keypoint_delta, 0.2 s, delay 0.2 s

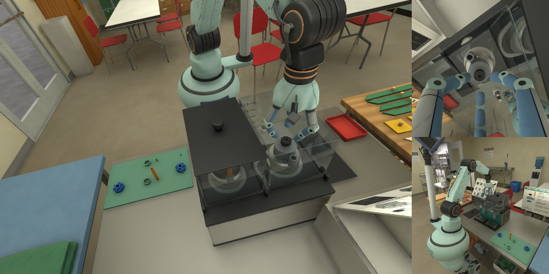R 154 376 369, -1 100 0, -65 -1 76, 42, tips 0 -29 147, 25 15 146, -24 14 146. Base. Camera 1418, -10 70 70, 99 15 0

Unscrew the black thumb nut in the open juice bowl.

R500533500502500494503501506i500500500m500500500 B500500500
